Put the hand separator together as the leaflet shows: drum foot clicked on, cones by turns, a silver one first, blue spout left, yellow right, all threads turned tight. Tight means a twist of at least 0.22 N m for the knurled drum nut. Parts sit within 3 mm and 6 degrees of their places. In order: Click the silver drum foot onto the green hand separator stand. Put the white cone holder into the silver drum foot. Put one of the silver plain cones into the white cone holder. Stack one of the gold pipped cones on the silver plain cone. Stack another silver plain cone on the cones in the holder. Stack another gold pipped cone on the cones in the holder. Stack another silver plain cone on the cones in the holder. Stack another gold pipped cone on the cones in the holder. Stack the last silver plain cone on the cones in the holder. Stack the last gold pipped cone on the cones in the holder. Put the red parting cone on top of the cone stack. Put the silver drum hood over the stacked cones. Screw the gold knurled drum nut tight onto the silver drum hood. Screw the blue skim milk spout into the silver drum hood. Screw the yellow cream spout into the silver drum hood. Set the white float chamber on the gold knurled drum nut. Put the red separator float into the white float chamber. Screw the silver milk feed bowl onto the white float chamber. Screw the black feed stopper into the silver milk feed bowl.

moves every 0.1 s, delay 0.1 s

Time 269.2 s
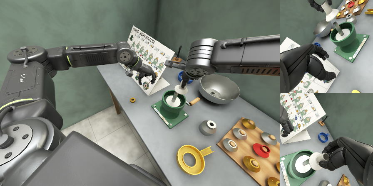C551 R545584335500600499545501589018t513523604i520554605m505552605r492536547l482535543e590516267 L509604355500600500402500479046t512490605i520432605m505431605r492466555l482467550e416555326 E528550

hold
hold
hold
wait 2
L501499498
R502499498 L502499498
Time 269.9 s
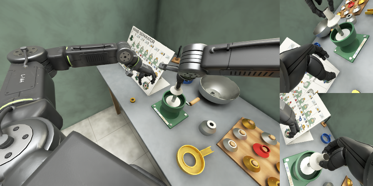C551 R542587336499600500544501590018t512523604i520554605m505552605r492536547l482535543e588517269 L509604355500600500402500479046t512490605i520432605m505431605r492466555l482467550e416555326 E528550

hold
hold
hold
R502501499
R504503499501500500500
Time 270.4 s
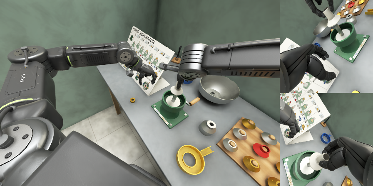C551 R543587336499600500544501590018t512523604i520554605m505552605r492536547l482535543e588517269 L509604355500600500402500479046t512490605i520432605m505431605r492466555l482467550e416555326 E528550

R504510499
R502516499
R501521499
R500523499
R500524498
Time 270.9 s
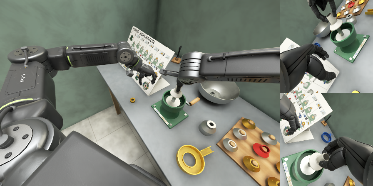C551 R544593336499600500544500590018t512523604i520554605m505552605r492536547l482535543e589520270 L509604355500600500402500479046t512490605i520432605m505431605r492466555l482467550e416555326 E528550

R500524498e497512508
R501524498e497512507
R501523499e497512507
R500520499
R500515498
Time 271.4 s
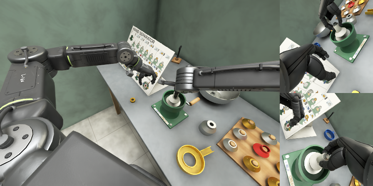C551 R544604336499600500544500590018t512523604i520554605m505552605r492536547l482535543e588526273 L509604355500600500402500479046t512490605i520432605m505431605r492466555l482467550e416555326 E528550

R500509498
hold
hold
hold
R501500499500499500500t501504499i500498499m500498499
Rt500499500i500499500m500499500e504506500
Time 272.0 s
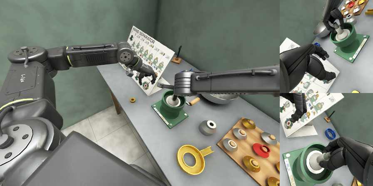C551 R544608336500600500544500590018t512523604i520554605m505552605r492536547l482535543e588528274 L509604355500600500402500479046t512490605i520432605m505431605r492466555l482467550e416555326 E528550

R501499499500499500500i500501500m500501500
R500498499t500499500i500502500m500502500
R500489498t500498500i500503500m500503500
R500478498t500497500i500503500m500503500
R500465498t500492500i500509500m500510500r500500502l500499503
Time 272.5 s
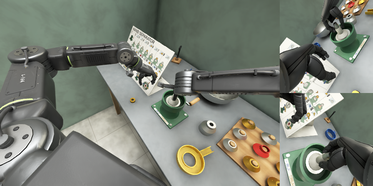C551 R544606336500600500543500590023t513520605i520556605m505555605r492536547l482535543e589529274 L509604355500600500402500479046t512490605i520432605m505431605r492466555l482467550e416555326 E528550

R502460498t500488500i500513500m500515500r500499503l500499502
R508466493500498500500t500484500i500517500m500518500r500498506l501498505
R517479486500497500500t500484500i500517500m500517500l500499503
R529496476500495500500t500489500r500500503l500500503
R538509469500494500500r500500502l500500501
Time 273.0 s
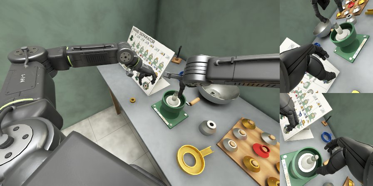C551 R547592333500600501541500591062t512502605i520577606m505576606r492534553l482533547e593522268 L510604355500600500402500479046t512490605i520432605m505431605r492466555l482467550e417555326 E528550

R543518464500494500500r500500502l500500501
R545522463499494500500l500500501
R544525463499493500500l500500501
R543526463499493500500r500500501l501499502e534518454
R543527463500493500500
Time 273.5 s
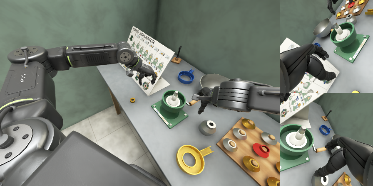C551 R566601318500600500531500595069t512498605i520580605m505580605r492534555l482534549e611527251 L509604355500600500402500479046t512490605i520432605m505431605r492466555l482467550e416555327 E528550

R543528464500493500500e531531445
R543529464500493500500e528541441
R543530465499493499500e523543438
R543530465500493499500e514537439
R542530465500494499500e507531442
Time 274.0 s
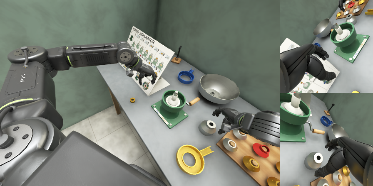C551 R586614302500600500520500598069t512498605i520580605m505580605r492534555l483533550e624542226 L509604355500600500402500479046t512490605i520432605m505431605r492466555l482467550e416555327 E528550

R541529466500494500500e502524445
R538528468500494500500e498519453
R530524475500495500500e497515465 Le501501500
R520518483e497511479
R510510491
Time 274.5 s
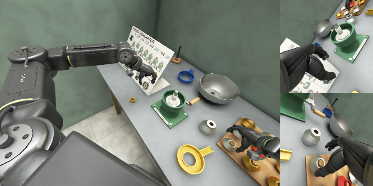C551 R603627289500600500511500599069t512498605i520580605m505580605r492534555l483533550e625552202 L509604355500600500402500479046t512490605i520432605m505431605r492466555l482467550e416555327 E528550

hold
hold
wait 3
R499499500500499500500
R498499500
hold
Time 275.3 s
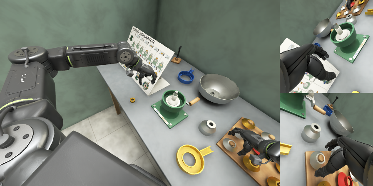C551 R604629288500600500510500599069t512498605i520580605m505580605r492534555l483533550e625554199 L509604355500600500402500479046t512490605i520432605m505431605r492466555l482467550e416556327 E528550

hold
hold
R500508500
R500517500
R500521500
R499519500
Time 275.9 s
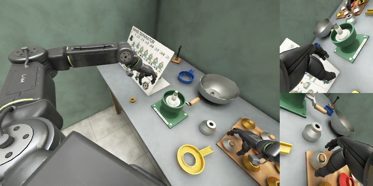C551 R604631288500600500510500600069t512498605i520580605m505580605r492534555l483533550e625555201 L509604355500600500402500479046t512490605i520432605m505431605r492466555l482467550e416556327 E528550

R499512500
hold
hold
hold
R500500500t500502500i500497500m500498500
Rt500507500i500495500m500495500
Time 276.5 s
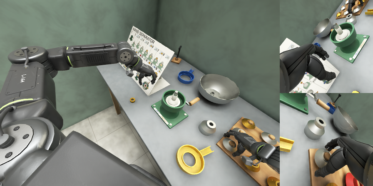C551 R604637288500600500510500600069t512498605i520580605m505580605r492534555l483533550e626557203 L509604355500600500402500479046t512490605i520432605m505431605r492466555l482467550e416556327 E528550

Rt500510500
R500499499500499499500t500503500i500495500m500495500
Rt500503500i500495500m500495500
Rt500501500i500499500m500499500
Rt500507500i500499500m500499500r500500498l500500498
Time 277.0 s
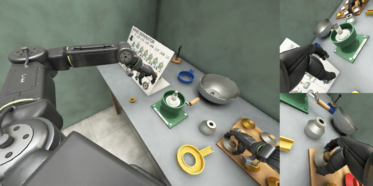C551 R604637288501600500509500600056t513504605i520573605m505573606r492534555l483533550e626556203 L509604355500600500402500479046t512490605i520432605m505431605r492466555l482467550e416556327 E528550

R500498499
R499488499i499498500m500497499r500500497
R498476500i499497500l500500498
R494465503r500500498
R489459507t501505500r500500498l500500498
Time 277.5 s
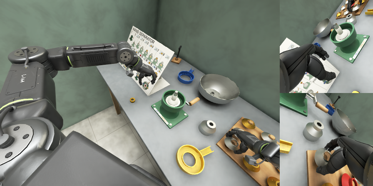C551 R604631288501600500509500600055t512506605i520574605m505574605r492534553l482533548e625555202 L509604355500600500402500479046t512490605i520432605m505431605r492466555l482467550e416556327 E528550

R478457516i500497500r500500498l500501498e502485515 Le501499501
R468458525
R460461531
R456464533500501501500t500506500r499501499
R454467534
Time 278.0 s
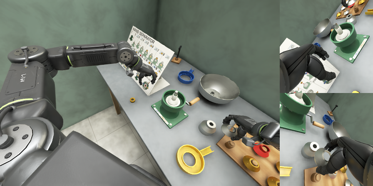C551 R592613298501600500509500600055t513506605i520574605m505574605r492534550l482534545e626549209 L509604355500600500402500479046t512490605i520432605m505431605r492466555l482467550e416555327 E528550

R454469535e491480559
R453471535
R453472536
R452474536
R452475537e472482557
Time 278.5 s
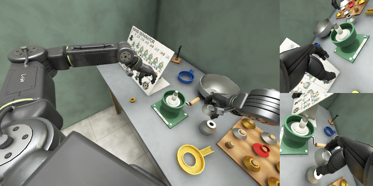C551 R571600314500600500510500600055t513506605i520574605m505574605r491535550l482534545e622541235 L509604355500600500402500479046t512490605i520432605m505431605r492466555l482467550e416555327 E528550

R451478537
R451481537
R453487535
R457494532e464498542
R470509522t499506499e473504530
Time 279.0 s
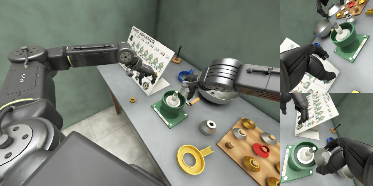C551 R549592331500600499510501600055t513506605i520574605m505574605r491535550l482534545e608535259 L509604355500600500402500479046t512490605i520432605m505431605r492466555l482467550e416555327 E528550

R483522512
R495529504
R500527500
R501518499
hold
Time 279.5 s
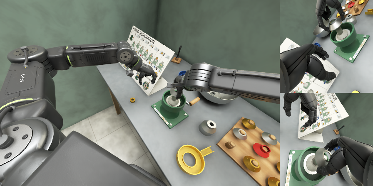C551 R543601336500600500510500600055t512506604i520574605m505574605r491535550l482534545e601539268 L509604355500600500402500479046t512490605i520432605m505431605r492466555l482467550e416555327 E528550

hold
R500500498
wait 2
R501501497500501501500
R502503496501501502500
R502510497
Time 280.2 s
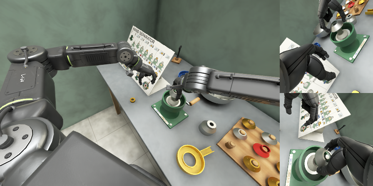C551 R543602336499600500510500599055t512506604i520574605m505574605r491535550l482534545e601540268 L509604355500600500402500479046t512490605i520432605m505431605r492466555l482467550e416555326 E528550

R501517498t501505500m500497500
R501523498
R500525499e499513503
R500522498
R500517498
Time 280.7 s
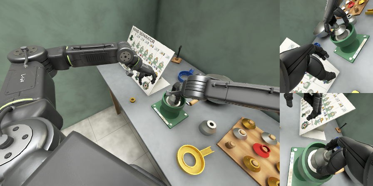C551 R543610335498600501511499599055t512506604i520574605m505574605r491535550l482534545e601546268 L509604355500600500402500479046t512490605i520432605m505431605r492466555l482467550e416555326 E528550

R500510498
hold
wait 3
R501499499
R502499498
hold
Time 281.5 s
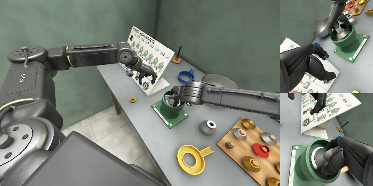C551 R543615335498600501511499599055t513506604i520574605m505574605r491535550l482534545e601548269 L509604355500600500402500479046t512490605i520432605m505431605r492466555l482467550e416555326 E528550

hold
hold
R500500499500499500500t500503500i500499500m500499500
Rt499500500i500499500m500499500
R501500499500499500500t500499500i500501500m500501500
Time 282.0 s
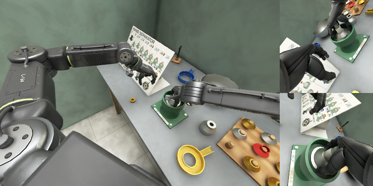C551 R544615335498600501510499599055t513506604i520574605m505574605r491535550l482534545e601548269 L509604355500600500402500479046t512490605i520432605m505431605r492466555l482467550e416555326 E528550

R501497498t500498500i500502500m500502500
R500488498t500498500i500503500m500503500
R500475499t500497500i500503500m500503500
R500459499t500494500i500505500m500505500r500500502l500500501e502475495
R501447498500499500500r500499503l500499503e501467493
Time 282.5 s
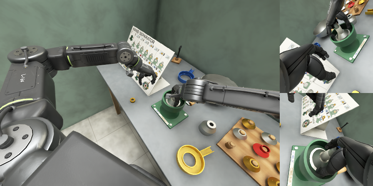C551 R543611335498600501510499600061t512503604i520577605m505577605r491535550l482534545e602546268 L509604355500600500402500479046t512490605i520432605m505431605r492466555l482467550e416555326 E528550

R504445496500498500500i500502500r500498503
R509451491500496500500r500499503l501499503
R521465479500493500500
R535479468500491500500
R544494460499490500500r500501501l500500501e538501447
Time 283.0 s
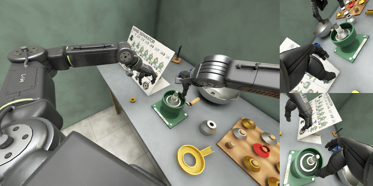C551 R547590332498600501505499600069t513498604i520580605m505580605r491533554l482532549e606534261 L510604355501600500402500479046t512490605i520432605m505431605r492466555l482467550e417555326 E528550

R547504457499489500500e536506442
R547511456499488499500
R547515456500488499500r500500501
R547518456499489499500
R547520457499489500500
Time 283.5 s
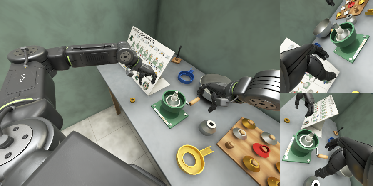C551 R567591314499600501488499599069t512498604i520580605m505580605r491534555l482532550e621537235 L509604355500600500402500479046t512490605i520432605m505431605r492466555l482467550e416555327 E528550

R546523457499489500500
R545524458499488500500
R545525459499488499500
R544526459500489499500
R544527460500489499500
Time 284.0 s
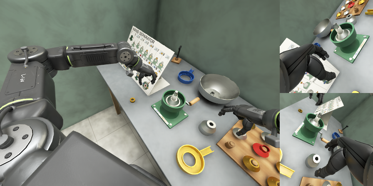C551 R588601296499600500470499595069t512498604i520580605m505580605r491534556l482532550e626547206 L509604355500600500402500479046t512490605i520432605m505431605r492466555l482467550e416555327 E528550

R543529460499489499500
R542530461499488499500
R541532462500488499500
R539534464500489499500
R535536468500490499500
